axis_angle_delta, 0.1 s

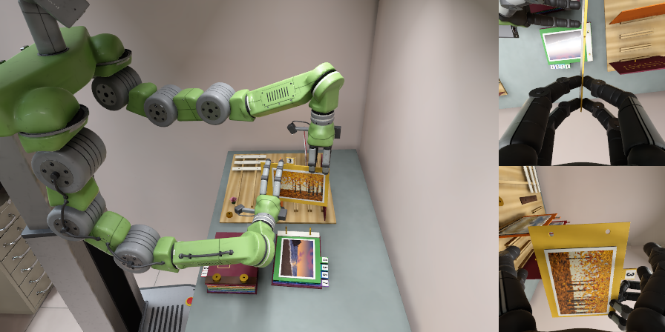R 540 -27 248, 31 95 0, 0 0 100, 126, tips 18 -88 138, 18 88 138, -18 88 138, -18 -88 138. L 663 -50 314, -1 -4 -100, 32 95 -4, 0, tips 19 7 145, 18 -6 146, -18 -6 146, -18 6 146. Base. Camera 465 -847 904, 0 82 -57, 100 -5 -7

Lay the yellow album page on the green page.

right position: 0.0 0.0 0.0; thumb: 0.0 -0.1 0.0; index: 0.0 0.0 0.0; middle: 0.0 0.0 0.0; ring: 0.0 0.0 0.0
left position: -0.6 -1.7 0.0; rotation: -0.19 0.66 0.72 0.4; gripper: 0.0; thumb: 0.0 -1.2 -0.6; index: 0.0 1.8 -1.0; middle: 0.0 1.8 -0.9; ring: 0.0 -1.9 -1.0
base: 0.0 0.0 0.0
